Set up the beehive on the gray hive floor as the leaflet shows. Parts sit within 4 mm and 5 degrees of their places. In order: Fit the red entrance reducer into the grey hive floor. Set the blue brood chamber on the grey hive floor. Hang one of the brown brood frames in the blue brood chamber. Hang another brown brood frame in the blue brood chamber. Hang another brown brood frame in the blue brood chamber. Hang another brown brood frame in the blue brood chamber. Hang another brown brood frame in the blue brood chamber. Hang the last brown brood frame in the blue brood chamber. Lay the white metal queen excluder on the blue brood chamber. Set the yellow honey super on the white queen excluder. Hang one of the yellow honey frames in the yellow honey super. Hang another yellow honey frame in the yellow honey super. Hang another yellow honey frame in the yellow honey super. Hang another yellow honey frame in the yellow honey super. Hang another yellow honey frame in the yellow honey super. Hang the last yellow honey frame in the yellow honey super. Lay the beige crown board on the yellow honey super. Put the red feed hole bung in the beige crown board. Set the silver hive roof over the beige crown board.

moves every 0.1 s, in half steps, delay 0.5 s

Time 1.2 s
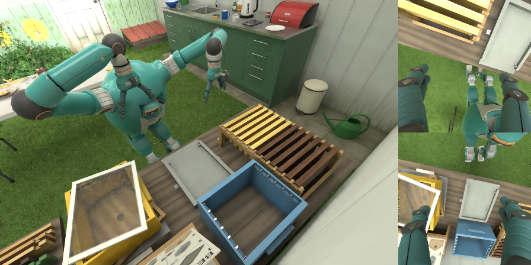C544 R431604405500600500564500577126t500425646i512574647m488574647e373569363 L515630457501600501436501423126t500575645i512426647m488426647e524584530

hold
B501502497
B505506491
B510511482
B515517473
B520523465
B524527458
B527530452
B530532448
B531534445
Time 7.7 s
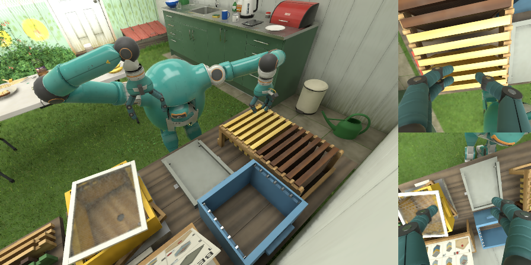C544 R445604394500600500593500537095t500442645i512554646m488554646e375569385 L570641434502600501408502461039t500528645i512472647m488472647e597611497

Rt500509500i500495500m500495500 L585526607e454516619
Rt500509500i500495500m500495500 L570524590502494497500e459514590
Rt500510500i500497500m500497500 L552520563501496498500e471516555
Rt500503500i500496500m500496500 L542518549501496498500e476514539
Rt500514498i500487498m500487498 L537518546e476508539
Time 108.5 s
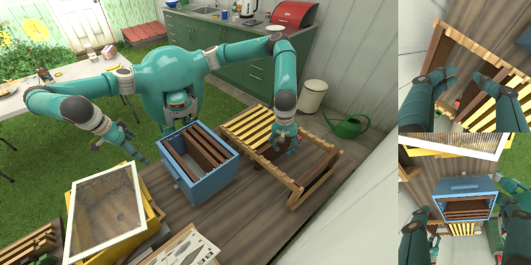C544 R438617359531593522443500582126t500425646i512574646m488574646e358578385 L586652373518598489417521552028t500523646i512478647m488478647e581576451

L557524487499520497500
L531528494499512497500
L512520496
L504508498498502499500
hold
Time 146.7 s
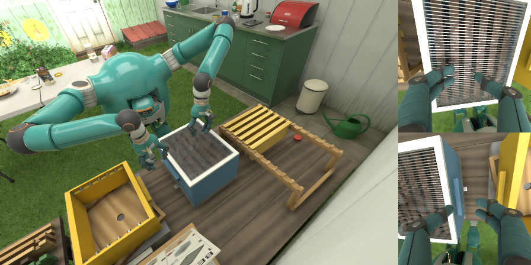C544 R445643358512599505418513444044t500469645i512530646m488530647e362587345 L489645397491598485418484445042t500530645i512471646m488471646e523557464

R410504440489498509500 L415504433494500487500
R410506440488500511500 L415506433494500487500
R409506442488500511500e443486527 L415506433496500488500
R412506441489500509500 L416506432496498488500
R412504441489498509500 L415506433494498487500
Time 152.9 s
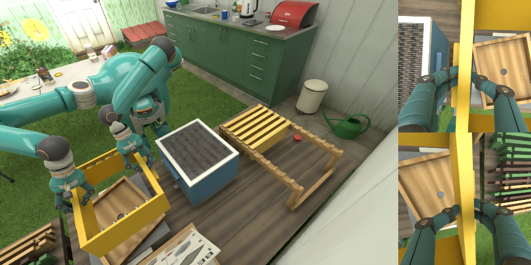C544 R391638322489596475421476444014t500485644i512516646m488516645e327580356 L442639357526594476419507441014t500516644i512485646m488486646e471553427

R586484565 L584486566e586492562
R585494567 L584492566
R587498568e597480495 L584496566
R587496568e595466506 L584494566
R583496567e596476511 L580494563e579522577
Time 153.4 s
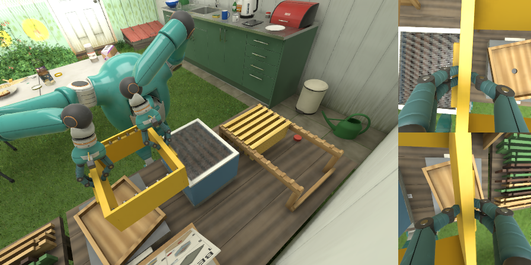C544 R411626338489596475421476444014t500485644i512516646m488516645e346577350 L462626373526594476419507441014t500516644i512485646m488486646e490541443

R578496564e588476516 L575494560
R563500549e572474519 L560500547
R544494534e547476517 L541494532
R521496519 L518496517
R507496507 L504496505
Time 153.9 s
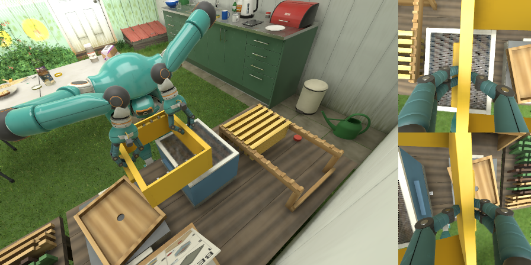C544 R434625355488596475421476444014t500485644i512516646m488516646e372572349 L485625390526594476419507441014t500516644i512485646m488486646e511543463

L498496499
hold
Rt500527485
hold
R502498504 L499496502
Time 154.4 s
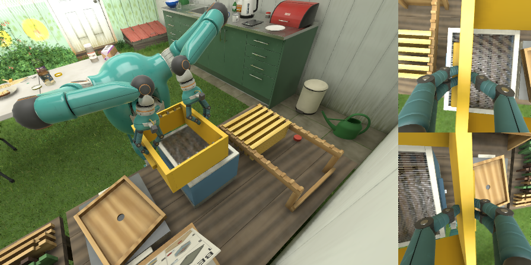C544 R446625365488596475421475444014t500485644i512516646m488516646e384569352 L497625400526594476420508441014t500516644i512485646m488486646e519546473

R517502514 L514502512
R533508527 L530508523
R549514538500502500500 L547514534501502503500
R556518542502502501500 L555516539
R548520537 L545516533
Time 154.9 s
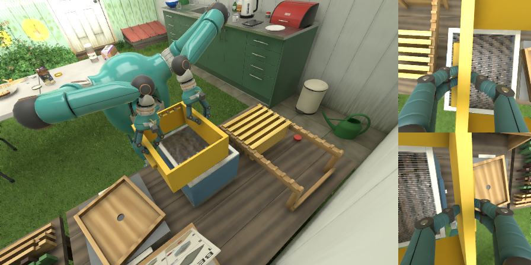C544 R446625365488596475421476444014t500485644i512516646m488516646e384569352 L497625400526594477420508441014t500516644i512485646m488486646e519546473

R531518526 L529516522
R516516513 L513516509500502500500t500471484i500525488m500524488
R506518506t500521490i500480491m500482492 L503518502t500478490i500519492m500519492
Rt500507497i500493498m500494498 L500510500t500492497i500507498m500507498
R501504503t500499500i500501500m500501500 Lt500501500i500499500m500499500
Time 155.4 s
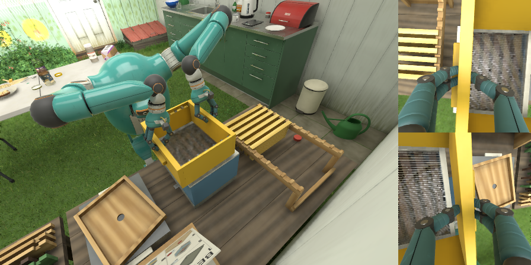C544 R457629373487596476420476445014t500485644i512516646m488516646e397572356 L508629407525594477419507442014t500516644i512485646m488486646e526552485

Rt500498500i500502500m500502500 Lt500502500i500498500m500498500
Rt500497500i500502500m500502500 Lt500503500i500497500m500497500
R498502499t500496500i500503500m500503500 Lt500504500i500497500m500497500
Rt500491501i500508500m500508500 Lt500508500i500490500m500490500
Rt500491501i500507500 Lt500507500
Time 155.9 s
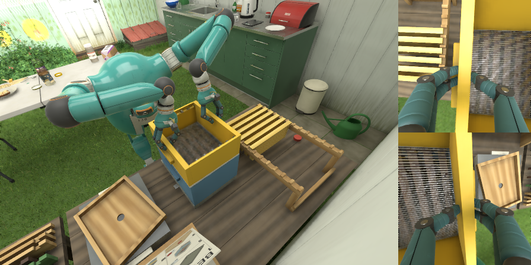C544 R460633375488596475420476445016t500484644i512517646m488517646e400573357 L511633409525594477419507442015t500517645i512485646m488485646e528554486

Rt500493501 Lt500506500i500494500
Lm500497500
hold
hold
R500472500 L500472500t500500501e492486509
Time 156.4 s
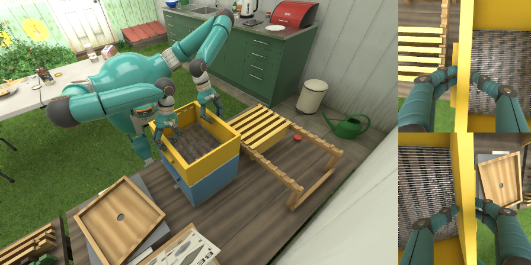C544 R460633375487596476420476445029t500477644i512524647m488524646e400574357 L511634409525594477419507442029t500524645i512477647m488477646e528554486

R500444500502502501500t500495500i500505500m500504500 L502444501500498500500t500497501i500504500m500504500e491482518
R493428496506512499500t500486500i500513500m500513500e485456512 L515432503502492501500t500496500i500505500m500505500e500496522
R488430489508524498500t500479500i500521500m500521500e475446512 L533440505502484504500t500496500e505506518
R486442486509532497500t500474500i500525500m500526500e471458507 L552458506504474505500t500491498i500506499m500505499
R484456487511534498500t500474500i500527500m500527500 L565474507504466505500t500498500i500501500m500501500
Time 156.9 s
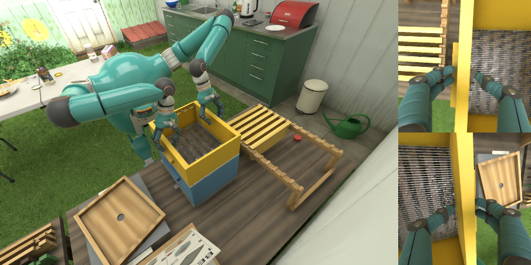C544 R460631375487596476420476445038t500473645i512527647m488527646e400573357 L511632409525594477419507442038t500528645i512473647m488473646e527553487

R481470485513536499500t500472500i500528500m500527500 L573486510506462506500
R484470484512534496500t500482500i500519499 L574486508506462506500
R483476486511534498500i500510499m500510500 L572490507504462505500e501500496
R481476485511534498500t500497500m500503500 L570494506504464505500t500501500e500500493
R481474485511534495500 L566506506504464505500e502504489
